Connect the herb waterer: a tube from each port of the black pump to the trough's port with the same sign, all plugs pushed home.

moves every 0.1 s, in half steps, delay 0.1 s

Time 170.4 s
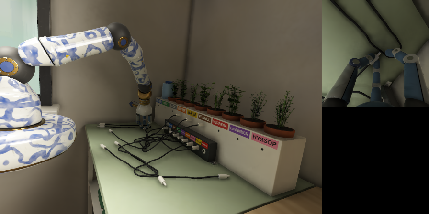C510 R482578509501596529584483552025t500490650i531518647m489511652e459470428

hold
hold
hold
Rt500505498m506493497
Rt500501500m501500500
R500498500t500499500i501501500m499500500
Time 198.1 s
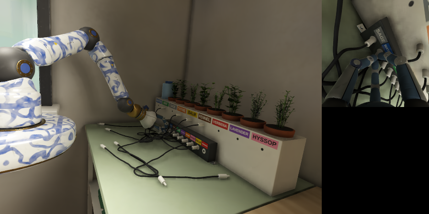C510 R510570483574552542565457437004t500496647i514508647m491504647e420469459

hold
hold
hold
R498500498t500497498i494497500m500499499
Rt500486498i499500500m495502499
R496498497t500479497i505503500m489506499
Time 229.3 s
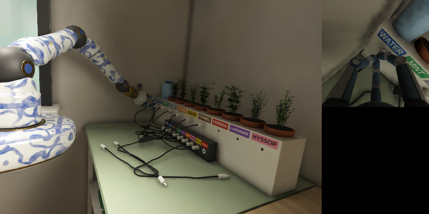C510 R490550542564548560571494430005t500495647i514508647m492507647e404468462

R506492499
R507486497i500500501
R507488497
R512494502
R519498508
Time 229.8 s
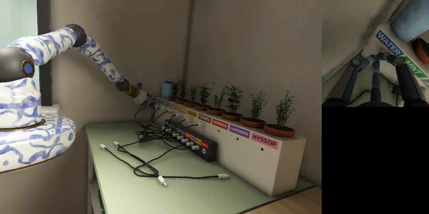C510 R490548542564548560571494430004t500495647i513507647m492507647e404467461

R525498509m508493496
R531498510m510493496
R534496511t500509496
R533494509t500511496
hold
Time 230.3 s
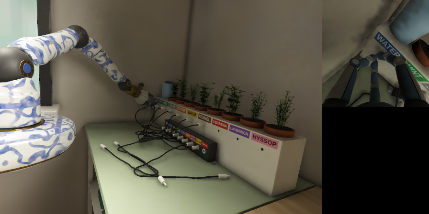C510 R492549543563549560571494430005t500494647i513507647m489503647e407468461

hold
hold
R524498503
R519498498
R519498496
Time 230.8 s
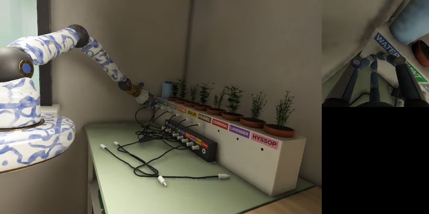C510 R492548543563549561572495430006t500494648i513507647m488502648e407467461

R524498495
R533498500
R537498508
R537496508
hold
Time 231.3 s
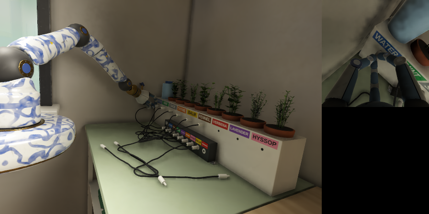C510 R493548542563549561572495430005t500494648i513507647m489503648e409467461

hold
R537498510
R540498512
hold
hold
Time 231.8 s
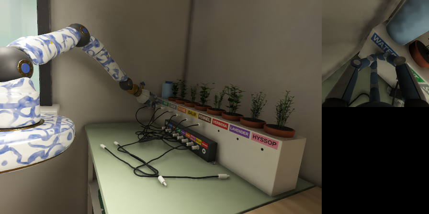C510 R494547543563549561572495431006t500495648i513507647m488502648e409467460

hold
hold
R520506504e490518510
R506508501
R496508497
R493506493
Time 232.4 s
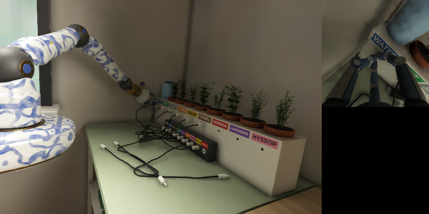C510 R493547543563548561571495430005t500495648i513507647m488503648e407467461

R493504493
Rt500511495
Rt500513495
R495504495t500515494
Rt500515493m513495494
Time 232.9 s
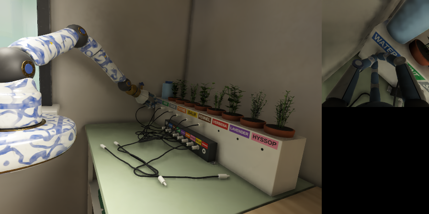C510 R492548542564547561571494430003t500498648i513507647m489504649e405467461

Rt500516493
Rt500505496i494496499m504498497
R499500496t500484497i499499500m500500497
R498498498t500473497i504502500m494503496
Rt500472494i508505499m491505495
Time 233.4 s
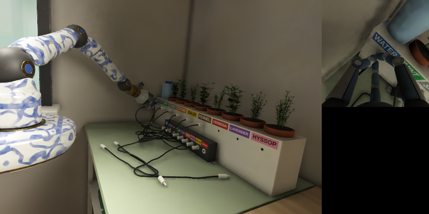C510 R492548542564547561571494430004t500496648i511506647m488506649e405467461

R493496496t500486498m491505498
R486492489498496502500t500500501i504503500m495503501
R476486477493492503500t500506503m499501502
R465480450487482502500
R458480426482474500500
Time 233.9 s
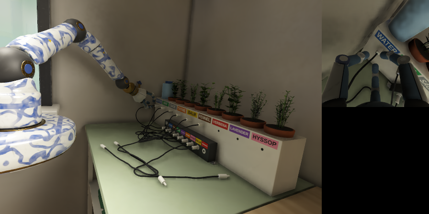C510 R488546538561550561574492433029t500476646i519511647m480511646e404462459

R465484411482466500500
R472492407484462501500
R480496408486460499500e564442417
R485498411488460498500e558458424
R489502414490458498500e557470428
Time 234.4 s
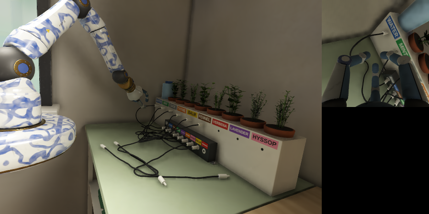C510 R479544514540560569591483462028t500478646i519511647m481511646e417442439

R492504417492458498500e554480433
R494506419492458498500e549486441
R496508418492456498500e541494449
R495512415492452498500
R495512413493450496500
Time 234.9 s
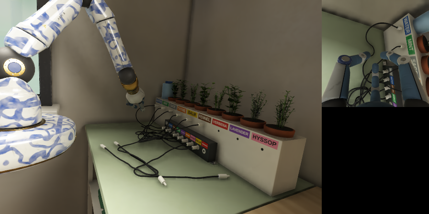C510 R476545493516564575598479497028t500478646i519511647m481511646e429436422

R496514407493448496500
R495518403491446494500
R494520399491444494500
R492522398491444494500
R491528396489444492500
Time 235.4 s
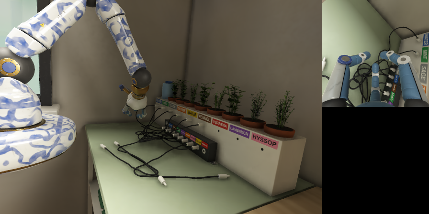C510 R473549468483570570586476544028t500478646i519511647m481511646e439438414

R487534395488446489500
R484544399483450484500
R480554408479454482500
R476560436479464482500
R477560465479476482500
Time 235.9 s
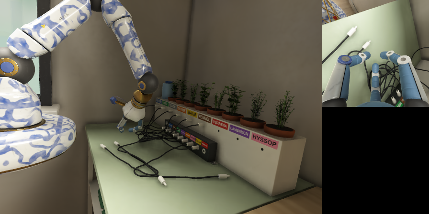C510 R467562438464582544550477584028t500478646i519511647m481511646e445442412

R482548486485486485500
R490530498492492490500
R496514499
hold
R500500500
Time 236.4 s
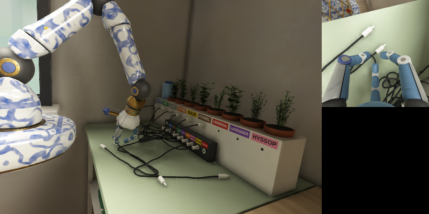C510 R464571435468589533539480590028t500478646i519511647m481511646e445444416

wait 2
R497500504
R494502509500498500500
R489502512
R487504516
R489512514
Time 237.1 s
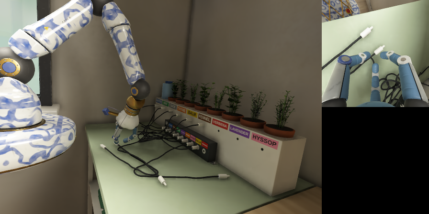C510 R463571437467589533538481590028t500478646i519511647m481511646e444444417

R492520511
R494522507
R495520503
R503516496
R508508489
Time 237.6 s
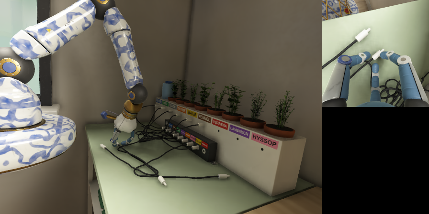C510 R461576439467589533538481590028t500478646i519511647m481511646e446447419

R508502491
Rt500499501m499499501
Rm498499501
hold
hold
Rt500508500i511506500m509494500
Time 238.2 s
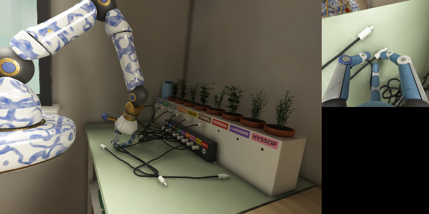C510 R462577438467589533538481590026t500479646i519511647m482511646e447448419

Rt500521497i512507500m515490497
R500502500t500519498m513492498
Rt500512497m508494497
hold
Rt500506497
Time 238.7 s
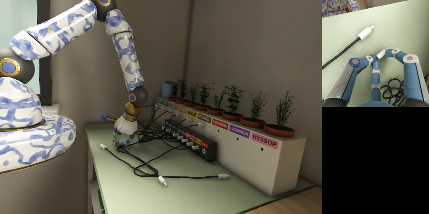C510 R462577438467589533538481590018t500494646i530518647m492507647e448448419

hold
hold
hold
R502482498504502501500
R509462498508506502500
R524436493524512503500
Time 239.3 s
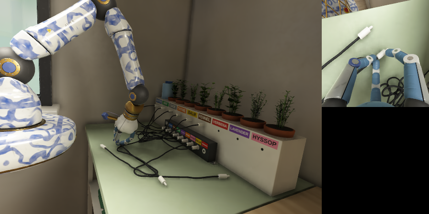C510 R462575438468588535540479589018t500494646i531518647m492507646e447447418

R541418488538520504500
R560414484540530502500
R575420481536540501500
R584432478529552500500
R587448473521562498500
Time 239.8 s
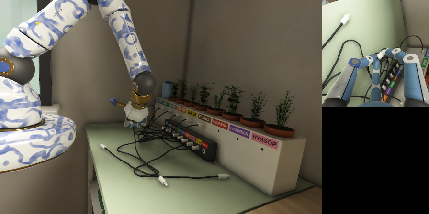C510 R478554435482572567562455565018t500494646i531518647m492507646e446440402

R584464470515568497500
R578478469511572498500
R573490470508574500500
R570502469504574501500
R566512468502572502500
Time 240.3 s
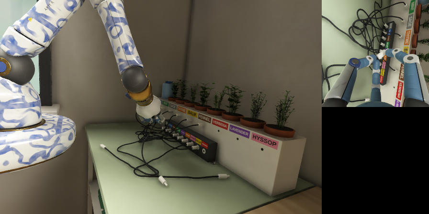C510 R501546428530564571586449509018t500494646i531518647m492507646e443436395

R562522466499570504500m505494497
R564536464498566510500
R566550465497562514500
R569562471498554520500
R570568477497544526500
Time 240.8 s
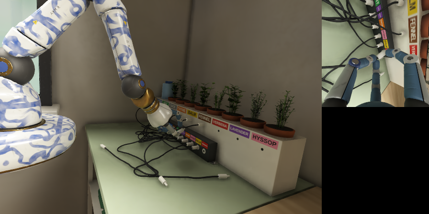C510 R520556418560568542580456458018t500494646i531518647m492507647e446439399

R564566488497532526500
R555554501500520520500
R538538506500510510500
R523524507499504504500
R509512504
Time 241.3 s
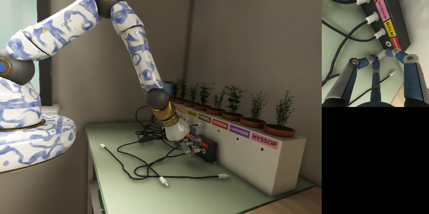C510 R534570416554579529575469442018t500494646i531518647m492507647e457450399

R504502501
hold
hold
hold
R502502502500496498500e503504507
R505504507500492498500e506508501
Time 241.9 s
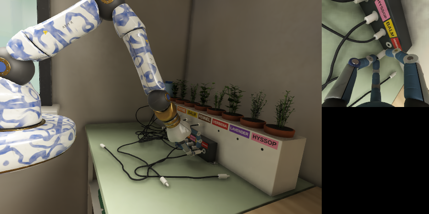C510 R535571416554579529575469442018t500494646i531518647m492507647e459452399

R505506507500492500500e507508495
R504504503500494500500
hold
R502500502
hold
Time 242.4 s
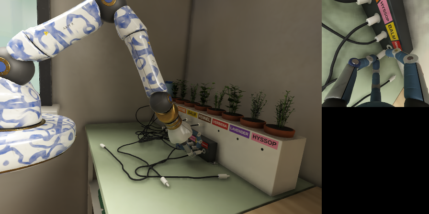C510 R536572417553579532578469446018t500494646i531518647m492507647e460453399

hold
hold
R505500503
R511498506
R511498506
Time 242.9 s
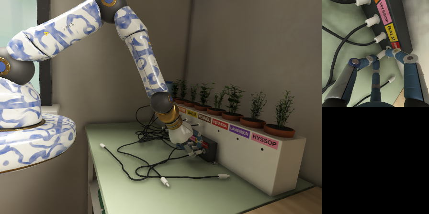C510 R537572418553579532578469446018t500494646i531518647m492507647e460454399

R507498506502500498500
R501500504509500486500
R500502502518502473500
R502504500519504465500
R503504496519504465500
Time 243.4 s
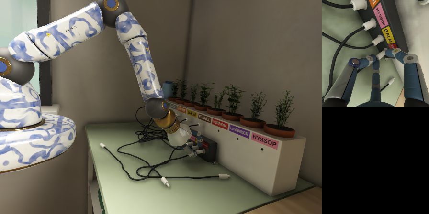C510 R538572419563568538574464443018t500494646i531518647m492506647e461456402

R502502498511504478500
R504498499504502491500
hold
hold
hold
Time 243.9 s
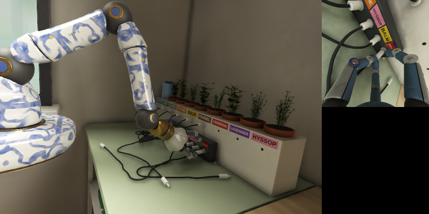C510 R538572419571557541568459439018t500494646i531518647m492506647e464461404

Ri485491501
hold
Ri485491499
hold
hold
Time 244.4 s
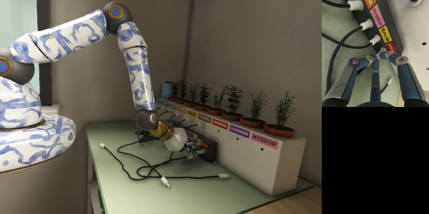C510 R538572419571557541568459439007t500494646i516509647m492506647e464461404

hold
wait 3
R504494499
R505488497
R506490499
R509496504
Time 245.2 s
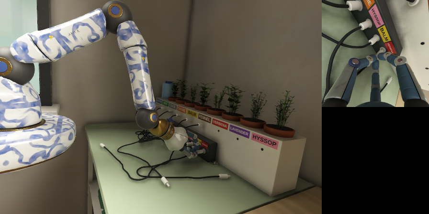C510 R538571418571557541568459439005t500494646i513508646m492506647e464460403

R517498508
R524498511
R530498512
R532496515t500508497m507497497
R527496516t500509497
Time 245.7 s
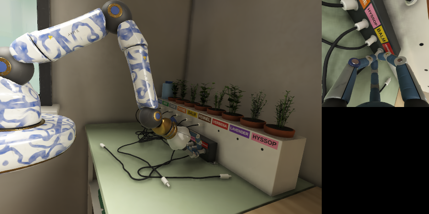C510 R540571419571557540568459439005t500494647i513508646m490503646e464461403

R522500513m509498497
hold
hold
R513500507e502506509
R502502502e500504510
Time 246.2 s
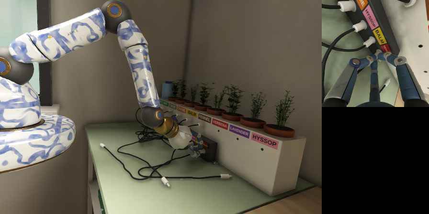C510 R541570420571558541568459439006t500494647i513508646m489502647e464461403

R494502499
R489500496
R491500494t500510496
R493500494m509496496
Rt500509496
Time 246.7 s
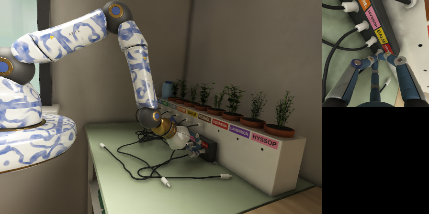C510 R540571419572557541568459439004t500497647i513508646m490505647e464460404

hold
hold
R498500498t500488499i498498500m500501499
R498498500t500480498i502501500m494504499
Rt500475497i506504500m490507498
R495496497t500484499m490506499
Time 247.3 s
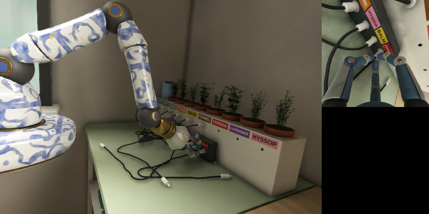C510 R539570419572557541568459439015t500484646i513508646m487508647e464460404

R484490491497500504500t500497501m495503500
R473482482493502507500t500504502m499500501
R470468469481510514500
R468458457473522523500
R471458451474538529500
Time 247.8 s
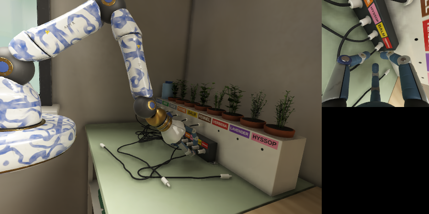C510 R533565414569566531567458439028t500477647i519511646m481511647e458453404

R479466453481552533500
R482474458490564531500
R479480463496570528500
R472486468501576527500
R468492469505580524500e484508548
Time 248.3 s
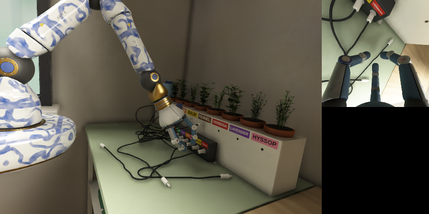C510 R527558400553584489537466414028t500478647i519511647m481511647e444441411

R459500469509582518500e492512539
R451508468512584513500e497514534
R439520467511580506500e496514532
R433534466509572498500
R443548468502554488500
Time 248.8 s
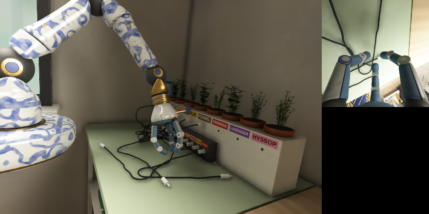C510 R512560391526591469469477408028t500478647i519511647m481511647e441444421

R460554474495534485500
R479546482496518489500
R494530489499508496500
R499514494500504500500
hold
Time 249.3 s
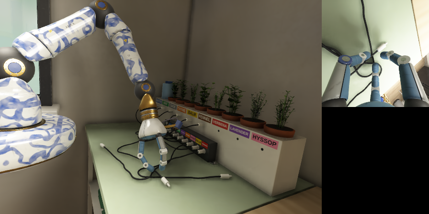C510 R505571385526589462446480418028t500478647i519511647m481511647e443452430

R500500500
hold
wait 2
R503498496
R508498491
R511498486500498500500
